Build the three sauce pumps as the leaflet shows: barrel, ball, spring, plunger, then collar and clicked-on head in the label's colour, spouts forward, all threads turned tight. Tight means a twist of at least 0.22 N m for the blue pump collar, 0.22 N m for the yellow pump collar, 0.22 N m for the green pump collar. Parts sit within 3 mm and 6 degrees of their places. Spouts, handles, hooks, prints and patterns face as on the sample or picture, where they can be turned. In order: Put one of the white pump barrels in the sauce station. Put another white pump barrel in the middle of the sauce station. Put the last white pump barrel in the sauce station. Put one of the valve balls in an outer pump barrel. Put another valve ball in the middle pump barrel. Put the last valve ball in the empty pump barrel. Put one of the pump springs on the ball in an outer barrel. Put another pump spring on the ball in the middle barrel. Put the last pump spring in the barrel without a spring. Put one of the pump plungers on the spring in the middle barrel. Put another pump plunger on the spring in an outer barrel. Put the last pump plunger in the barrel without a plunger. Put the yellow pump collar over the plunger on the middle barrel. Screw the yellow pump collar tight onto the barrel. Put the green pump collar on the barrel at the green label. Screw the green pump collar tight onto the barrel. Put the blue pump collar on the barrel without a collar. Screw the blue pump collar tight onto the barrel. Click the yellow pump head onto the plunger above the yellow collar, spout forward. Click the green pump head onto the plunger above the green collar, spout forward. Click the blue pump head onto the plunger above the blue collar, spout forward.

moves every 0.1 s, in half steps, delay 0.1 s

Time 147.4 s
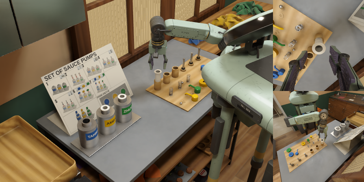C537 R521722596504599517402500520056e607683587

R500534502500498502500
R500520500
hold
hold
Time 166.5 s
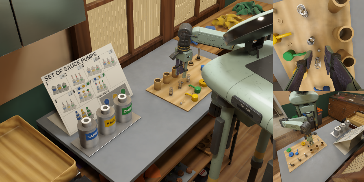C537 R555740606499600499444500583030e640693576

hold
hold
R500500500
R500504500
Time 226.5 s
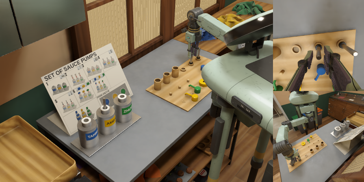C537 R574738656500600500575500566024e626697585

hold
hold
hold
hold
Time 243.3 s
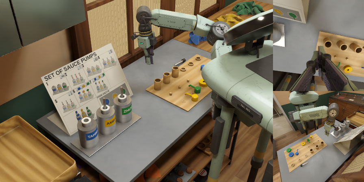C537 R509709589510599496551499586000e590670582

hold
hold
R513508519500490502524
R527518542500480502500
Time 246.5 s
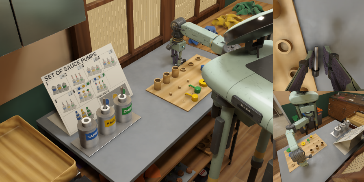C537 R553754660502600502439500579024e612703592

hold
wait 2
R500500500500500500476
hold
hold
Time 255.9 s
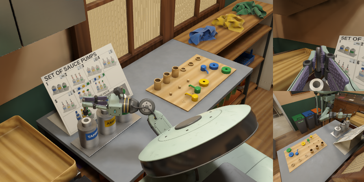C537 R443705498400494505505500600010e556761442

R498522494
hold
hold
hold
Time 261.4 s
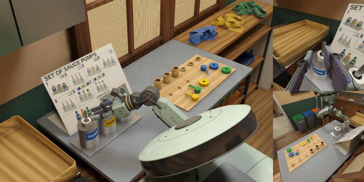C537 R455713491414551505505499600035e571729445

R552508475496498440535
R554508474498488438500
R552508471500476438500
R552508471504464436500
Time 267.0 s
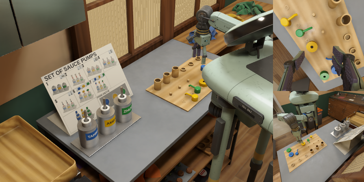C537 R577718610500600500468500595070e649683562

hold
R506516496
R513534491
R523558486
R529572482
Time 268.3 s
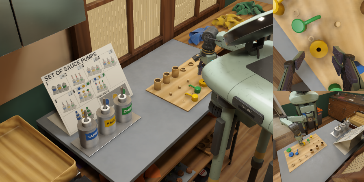C537 R586743605500600500468500595070e660697555

R498520500500502500500
R498540500
R498546500
R498536500
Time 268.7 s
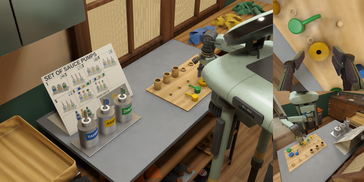C537 R586749605500600500469500595070e661700556

R500520500
hold
R500500500
hold
R500500500500500500477
hold
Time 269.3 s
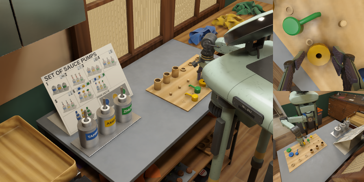C537 R586752605500600500469500595070e661702556

R500500500
hold
hold
hold
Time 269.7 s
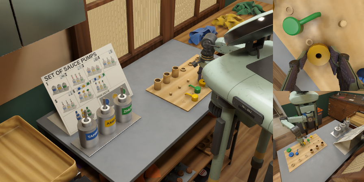C537 R586752605500600500469500595053e661702556

hold
hold
hold
hold
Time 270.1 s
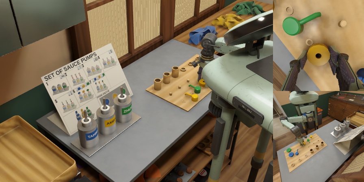C537 R586752605500600500469500595053e661702556

R492478495
R481454489500496500500
R456436471500486500500
R435434453500474500500
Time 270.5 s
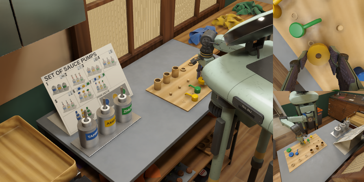C537 R581744602500600500465500594053e659697557

R416436442498456500500
R408440436498442500500
R406446434498434500500
R406452432498432502500
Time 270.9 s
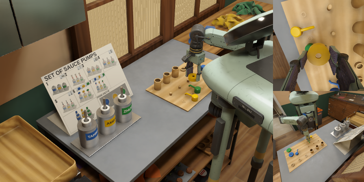C537 R563731589501600500433500574053e648691567

R403454429498428502500
R403458429500428502500
R403460427500428500500
R405462427498428500500e395474545
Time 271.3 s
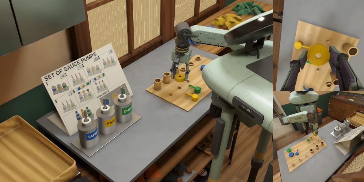C537 R543722574500600500405500531053e630686578

R403462425498428500500
R403464423500428502500
R405466425500430502500
R403466423500428502500
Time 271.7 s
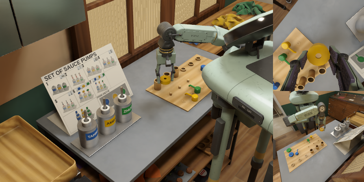C537 R523714558500600500402500479053e604681585

R403468425500430502500
R405470427500430502500e372484493
R403472427498430500500
R399474427500428500500
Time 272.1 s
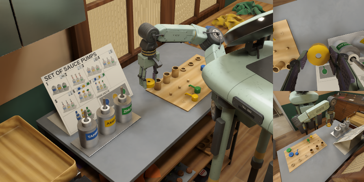C537 R503708543501600500425500434053e576678584

R397476429500428502500
R396478433500430504500
R394480437500430502500
R390484440500428502500
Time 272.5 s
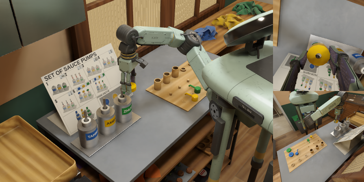C537 R481703528501600500469500405053e549678575

R393490449500434502500
R401498457500440502500
R428510473502454504500
R451518487502468504500
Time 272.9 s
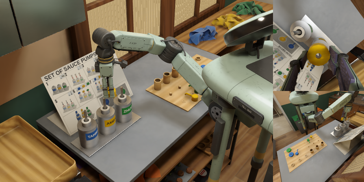C537 R461702518501600500512500401053e530680562

R476512498500484502500
hold
hold
hold
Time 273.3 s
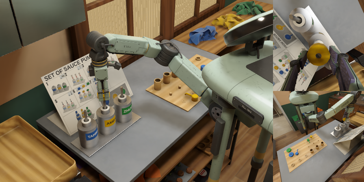C537 R458704518500600500519500402053e528681560

R500512500
R498526498502500502500
R498536500
R500542500500500500500
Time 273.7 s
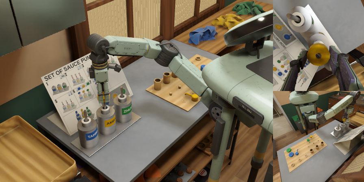C537 R458708518499600501519501402053e528683562

R500546502
R500548500
R500540500
R500530500
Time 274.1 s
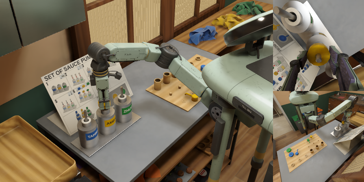C537 R458718518500600500519501402053e528688565

R500520500
R500516500
hold
hold
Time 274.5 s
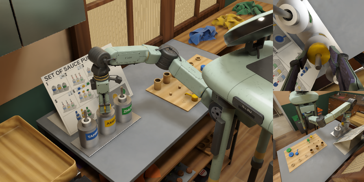C537 R458721518499600500519501402052e529689566

hold
R500502502498550500507
R500502502498600500500
R500502502498624500500
R500502500498622500500e514468497
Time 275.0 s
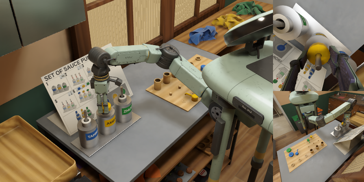C537 R458721518499600500474500403052e530686566

R500502500498624500500
R500502500498622500500
R500502500498624500500
R500502498500624502500
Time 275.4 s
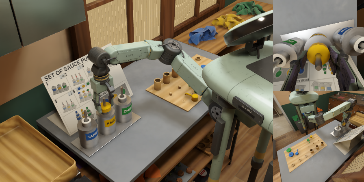C537 R458721518500600500408500460053e533680565

R498502498500624502500e504492498
R498502498500622502500
R498502498500622502500e500502502
R496502498500624502500e500500502
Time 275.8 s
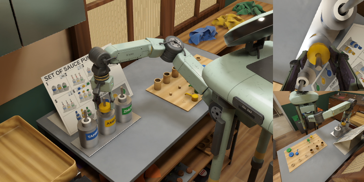C537 R458721518500600500411500546052e534678564

R496502498500624502500e498508504
R496502498500622502500e500502500
R494502498500626502500e502500500
R494502500500626502500e500500500
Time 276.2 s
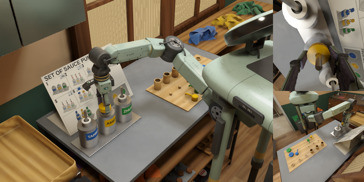C537 R459721518500600500481500598052e534678564

R494502500500624502500e498504502
R494502500500624502500e500504502
R494502502500624502500e502496498
R494502502500624502500e500502500
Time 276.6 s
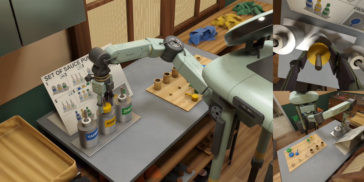C537 R459721517500600500564500577052e534678564

R494502502500626502500e500500500
R496502504500626502500e498506504
R496502504500624502500
R496502504500618500500e506486496
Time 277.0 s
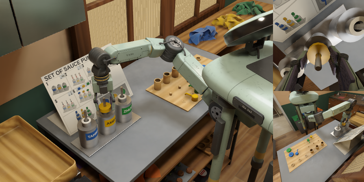C537 R458721517500600500600500497052e534678564

R498502504500574500500
R498502504
R498502504502504500500
hold
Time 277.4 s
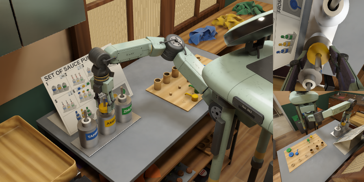C537 R458721517500600500589500454052e534676563

R500500500500500500500
hold
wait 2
R500500502500498500510
R500500500500498500508
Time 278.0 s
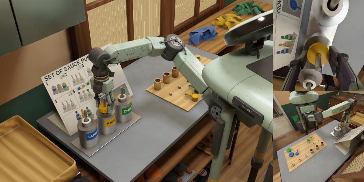C537 R458721517500600500589500454053e534676564

R500500500500500500500
hold
R500500500500496500500
R500502502502462500500
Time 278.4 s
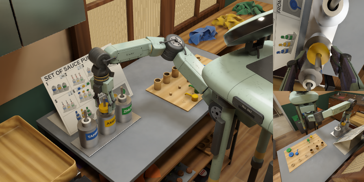C537 R458721517500600500589500455061e534676564

R500502504502418500500
R498502502500390500500
R500500500500386500500
R500500500500382500500
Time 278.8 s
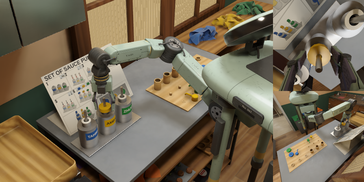C537 R458722518500600500598500522061e532681565

R500500500500382500500
R500500500500382500500
R500500500502384500500e490532505
R500500500502384500500
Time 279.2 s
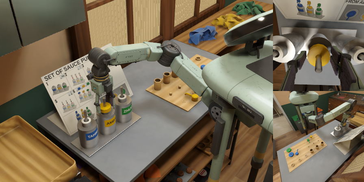C537 R458721518500600500548500588061e530686566

R500502500500382500500e500504502
R500502500500382500500
R502498500500382500500
R500500500500384500500e502494498
